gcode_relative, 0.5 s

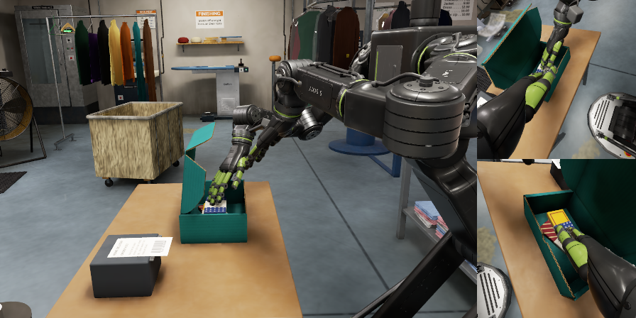R 447 -66 57, -31 7 -95, 75 63 -20, 30, tips 55 104 75, 27 143 96, 4 153 102, -17 145 97, -40 123 85. L 349 123 194, -36 -4 -93, -74 63 26, 28, tips 55 -104 75, 26 -141 100, 5 -153 102, -18 -146 97, -40 -123 85. Base. Camera 467 974 458, 0 -96 -28, -100 1 -2

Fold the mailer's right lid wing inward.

T1 G91 G1 X-0.9 Y-1.4 Z17.4 A0.3 B0.0 C-0.2 S24.7
T2 G91 G1 X17.0 Y-9.0 Z-16.3 A0.0 B0.0 C0.0 S28.2
T2 M100 (index) -0.1 -2.1 -2.1
T2 M100 (ring) 0.3 2.6 3.2
